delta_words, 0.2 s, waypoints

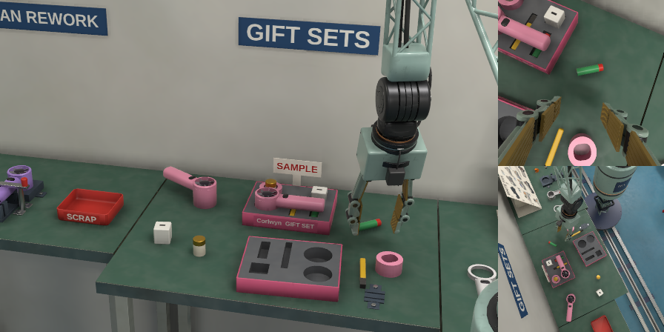R 285 815 1419, -2 96 29, 100 0 9, 78. Base. Camera 890, 0 43 90, 100 -1 0

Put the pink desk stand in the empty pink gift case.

R right 9 down 1 near 31 cw 1 B500500500
